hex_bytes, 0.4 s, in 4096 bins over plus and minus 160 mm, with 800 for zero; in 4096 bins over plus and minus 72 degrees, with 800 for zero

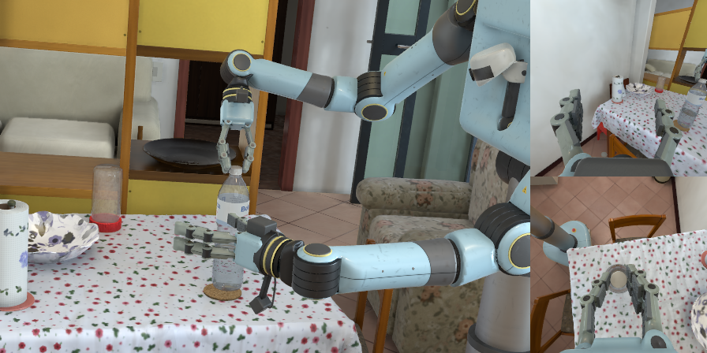R -7 541 1824, 8 85 -53, -99 0 -16, 27. L -49 505 1352, -77 0 63, 63 0 77, 104. Camera 838, 3 29 96, 99 -10 0

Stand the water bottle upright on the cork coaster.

7CF8148327F17F67FAFFF800800800800800800007
